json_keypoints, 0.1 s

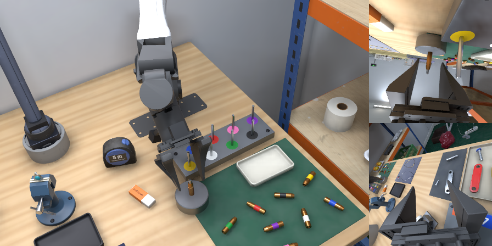R 296 -363 944, 72 54 -43, 43 -84 -33, 75. L 307 226 878, 77 -5 -63, 7 100 2, 50. Camera 732 35 1525, -63 29 -72, 49 87 -8
{"right": {"points": [209.4, -428.6, 996.2, 275.0, -323.5, 959.9, 316.1, -403.1, 928.3]}, "left": {"points": [214.5, 232.1, 953.3, 310.0, 261.4, 878.2, 304.8, 191.6, 877.0]}}

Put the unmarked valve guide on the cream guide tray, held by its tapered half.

{"left": {"points": [220.5, 230.3, 952.1, 317.6, 258.1, 878.4, 312.1, 188.2, 878.2]}}
